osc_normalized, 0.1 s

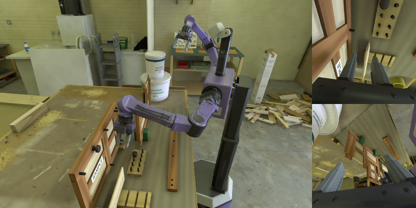R 377 -137 512, 17 46 -87, -97 21 -9, 94. L 419 681 225, 6 26 -96, -97 -20 -11, 35. Base. Camera 4 1259 866, 33 -80 -51, -93 -38 0

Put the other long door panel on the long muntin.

[0.000, 0.000, 0.000, 0.000, 0.000, 0.000, -1.00, -0.034, 0.106, -0.081, 0.035, 0.047, 0.022, 0.26, 0.000, 0.000, 0.000]
